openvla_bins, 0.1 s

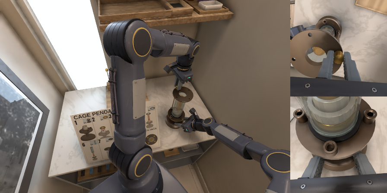R 221 161 874, -48 5 87, 74 -52 44, 50. L 170 -55 714, 0 64 77, -39 -71 59, 17. Base. Head 54 50. Camera 1541, 0 -64 -77

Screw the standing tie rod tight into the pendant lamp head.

128 128 128 128 128 128 116 128 128 128 128 155 161 34 128 128 128 128 128
